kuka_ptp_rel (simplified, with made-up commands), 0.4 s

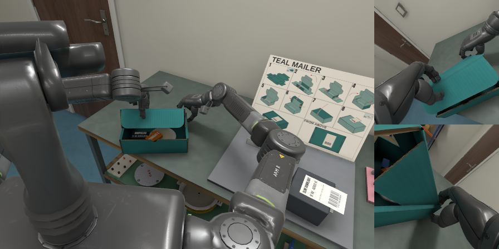R joints 85 31 -77 62 112 -49 -46, 662 -100 850, 11 23 -97, 45 86 26, 22, tips 15 28 125, 24 66 125, 6 65 125, -10 40 66, -22 39 59. L joints 101 22 -80 109 50 -101 87, 525 33 976, 15 2 -99, -98 -14 -15, 31, tips 15 -22 124, 24 -68 125, 6 -68 125, -10 -40 65, -21 -39 59. Torso joints 204. Base. Camera -83 -154 1441, 76 5 -65, 8 -100 3

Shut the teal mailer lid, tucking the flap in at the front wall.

R: PTP_REL {A1 -0.01, A2 -0.11, A3 0.03, A4 -0.23, A5 0.06, A6 -0.07, A7 -0.13}
R: GRIP(22.0)
L: PTP_REL {A1 -1.52, A2 -0.47, A3 -8.94, A4 8.75, A5 -20.13, A6 -2.95, A7 8.56}
L: GRIP(10.5)
L: SET_thumb({thumb_x 0.0, thumb_y 1.4, thumb_z 0.4})
L: SET_index({index_x -0.1, index_y 0.6, index_z -0.2})
L: SET_ring({ring_x 0.1, ring_y -1.0, ring_z -2.8})
L: SET_little({little_x -0.2, little_y -0.6, little_z -1.7})
